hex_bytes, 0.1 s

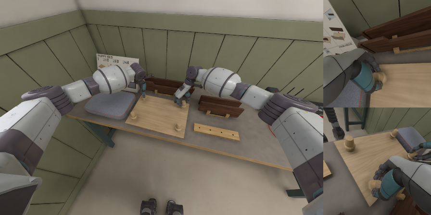R 173 625 578, 29 96 5, -93 30 -21, 29, tips 21 33 153, 34 82 154, 9 84 154. L -152 629 675, 5 96 -29, 23 -29 -93, 33, tips 22 -33 153, 34 -84 154, 8 -88 154. Base. Head 5 50. Camera 1526, 0 77 64, 100 0 0

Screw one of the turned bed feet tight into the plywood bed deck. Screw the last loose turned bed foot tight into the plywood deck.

8027FC80E7F38A3A09E0380080080080080080080080080080A805800807763A1CDA57FE7E67F48008008007FD8117F5800800800800800
